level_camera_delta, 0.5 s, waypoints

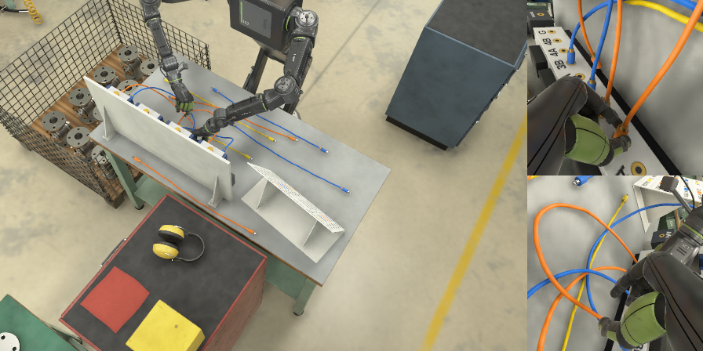R -318 1662 1227, -27 87 -42, 84 0 -54, 15, tips 15 26 124, 15 69 125, 6 43 74, -10 41 66, -22 39 60. L -244 1690 1027, -22 72 -66, 81 -25 -54, 2, tips 17 -34 125, 16 -57 126, 6 -45 63, -10 -43 56, -22 -42 51. Base. Camera 2550, 3 88 48, 100 -3 0

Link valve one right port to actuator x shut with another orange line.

R504534512500489500498t500501501i499500500m500500501r500500501l500500500 L500500500500500500498t504476491i504525489m500501501r500500500l501500500 B500500500
